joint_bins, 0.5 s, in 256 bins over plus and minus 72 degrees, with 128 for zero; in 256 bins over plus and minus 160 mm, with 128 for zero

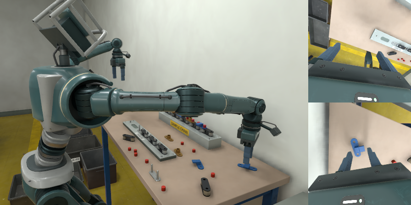R joints 95 48 -112 49 -75 79 -113, 569 -468 900, 0 0 -100, -92 -38 0, 46. L joints 128 64 -104 96 109 -108 32, 421 364 1130, 0 0 -100, 0 -100 0, 110. Torso joints 371. Base. Camera -164 -906 1316, 54 80 -25, 83 -56 0

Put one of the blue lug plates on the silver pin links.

127 128 128 128 128 128 128 106 128 128 128 128 128 128 128 255 128 128 128 128
